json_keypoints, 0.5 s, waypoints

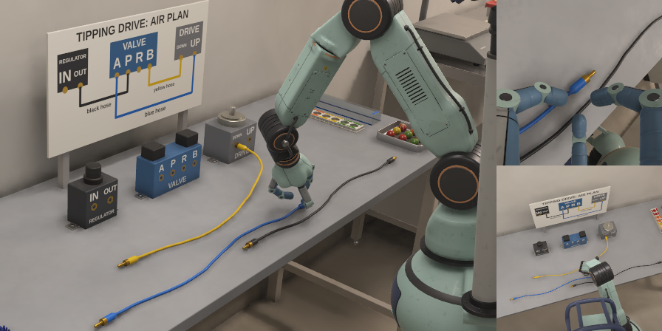R 324 -205 889, -20 -50 -84, -96 -7 27, 30, tips 0 -23 133, 20 12 132, -20 11 133. Base. Camera 76 1590 1769, 19 -89 -41, -96 -25 9
{"arm": {"points": [348.6, -144.4, 990.1, 348.1, -203.2, 882.6, 300.4, -206.8, 896.3], "thumb": [0.0, -23.0, 132.6], "index": [19.5, 11.5, 132.4], "middle": [-19.9, 11.4, 133.0]}, "base": [0.0, 0.0, 0.000]}

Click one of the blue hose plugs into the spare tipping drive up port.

{"arm": {"points": [343.5, -164.7, 975.1, 342.9, -223.5, 867.6, 295.3, -227.1, 881.3], "thumb": [0.0, -22.8, 132.4], "index": [19.6, 11.8, 132.5], "middle": [-20.4, 11.7, 133.0]}, "base": [-0.6, 0.1, 0.000]}
